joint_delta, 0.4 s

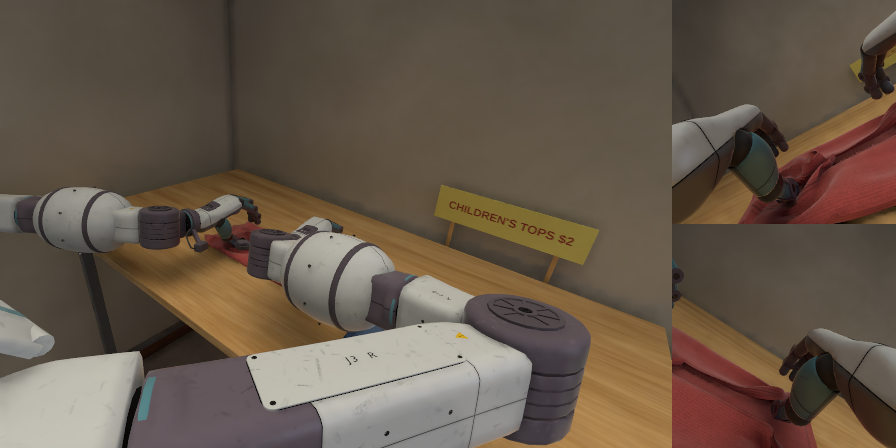R joints 122 44 -101 120 6 -80 98, 819 -104 848, 58 -5 -81, 81 -7 58, 45, tips 21 26 153, 30 91 155, 6 91 155. L joints 96 53 -75 123 -7 -63 85, 807 131 848, 66 -10 -74, -74 3 -67, 52, tips 21 -18 154, 30 -91 155, 6 -91 154. Torso joints 275. Base. Camera 126 -459 1321, 81 38 -44, 47 -88 9

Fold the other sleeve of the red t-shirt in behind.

R502499504494505505496501t500500500i500500500m500500500 L500497501492497505499501t499501500i500499499m500500500 B500500500
